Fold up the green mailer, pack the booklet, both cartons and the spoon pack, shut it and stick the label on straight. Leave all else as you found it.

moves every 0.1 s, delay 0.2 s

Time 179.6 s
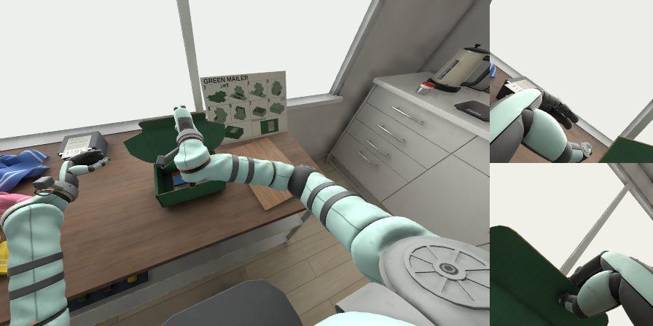C549 R456576358464540584494409541000t513533603i517543605m502544605e547590314 L398596335556514582582500443031t513482604i517439605m503439605e420619224 E478539

R503522497515499506500
R502520498512499505500
R501518500509500504500t504523489i499486493
R501515502506500503500
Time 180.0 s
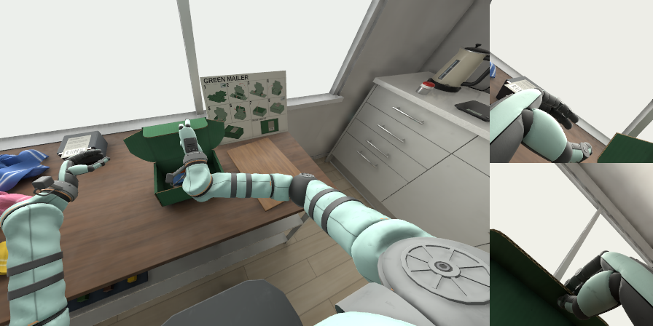C549 R456583357461520590501402522000t512531604i517540604m501543605e548595311 L398595335556514582582500443031t513482604i517439605m503439605e420619224 E478539

R501512503504500502500
R501509502
hold
hold
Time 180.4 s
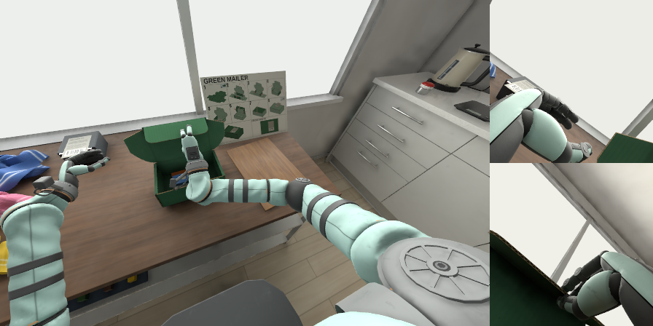C549 R456587358461510592504401513000t512531604i518542605m501546606e546597310 L398596335556514582582500443031t513482604i517439605m503439605e420620224 E478539

hold
R502500497496500499500t501512496i498492497m502493497 L502498501t500506500i500494500m500494500
R504496492493500498500t499500500i500499500m500499500 L502498503
R505491490491501497500t500499500i500501500m500501500e508498503 L503498503
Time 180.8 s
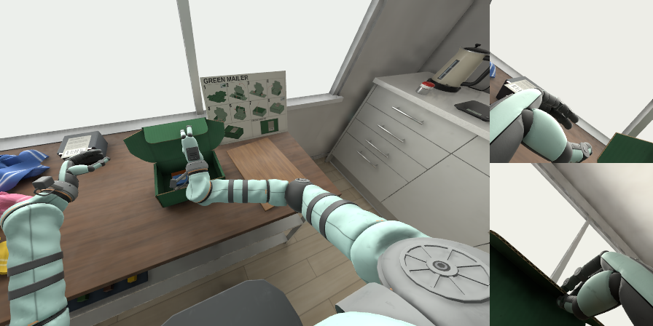C549 R456586356461512591504401515001t513531604i518543606m501546606e547597309 L398595335556514582582500443036t513485604i517437605m503436605e420619224 E478539

R506486489489501496500t500498500m499502500 L503498502
R507481487487500495500t500498500i500502500m500503500 L502498502
R508478483486500494500t500497500i500502500m500503500 L502498501
R510476478485500494500t500492500i500511499m500509499 L503498501
